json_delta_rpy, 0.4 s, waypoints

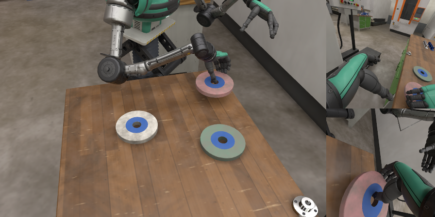R 425 -132 68, 35 10 -93, -14 99 5, 50, tips 16 14 124, 20 80 126, 4 78 125, -12 72 122, -28 74 109. L 502 38 212, 7 -75 -66, -100 -1 -9, 96, tips 15 12 123, 21 -106 124, 4 -106 125, -13 -107 122, -28 -104 102. Camera 698 -986 678, -39 63 -67, 85 53 0

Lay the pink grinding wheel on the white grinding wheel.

{"right": {"position": {"x": -10.0, "y": -32.6, "z": 4.4}, "rotation": {"roll": -1.0, "pitch": 0.0, "yaw": -5.1}, "grip": 0.37, "thumb": {"thumb_x": -0.7, "thumb_y": 37.0, "thumb_z": -10.9}, "index": {"index_x": -0.2, "index_y": -22.7, "index_z": -4.2}, "middle": {"middle_x": 0.7, "middle_y": -12.1, "middle_z": -2.4}, "ring": {"ring_x": 0.0, "ring_y": -0.1, "ring_z": 0.0}, "little": {"little_x": 0.1, "little_y": -0.2, "little_z": 0.0}}, "left": {"position": {"x": -0.5, "y": 0.4, "z": 0.3}, "rotation": {"roll": 0.0, "pitch": -0.1, "yaw": 0.0}}}
